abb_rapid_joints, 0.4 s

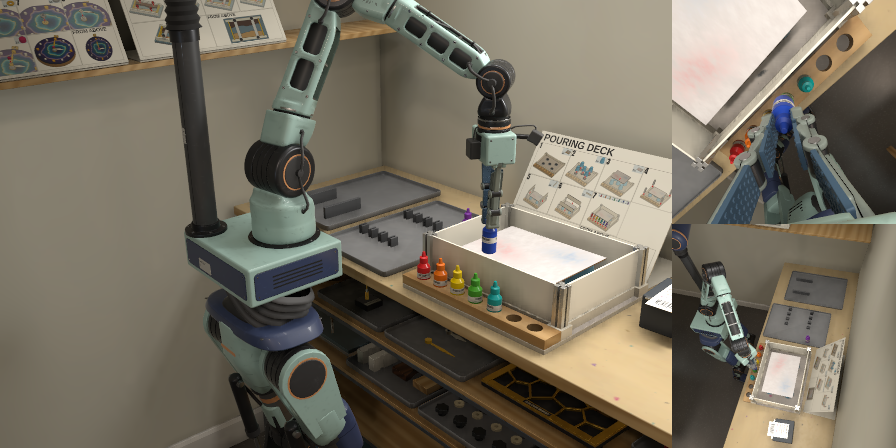R joints -8 22 -55 112 22 57 -29, 362 -261 1085, 1 1 -100, -49 -87 -1, 18. Torso joints 428. Base. Camera -726 -1227 1647, 55 75 -37, 80 -60 -4
MoveAbsJ [-7.7,21.8,-55.3,112.2,22.0,57.0,-28.9], vmax, fine, tool0;
g_MoveTo 17.7;
Set_torso [428.2];
Set_base [0.0,0.0,0.0];

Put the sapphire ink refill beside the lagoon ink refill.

MoveAbsJ [9.1,31.9,-48.5,107.7,29.8,53.5,-42.9], vmax, fine, tool0;
g_MoveTo 9.9;
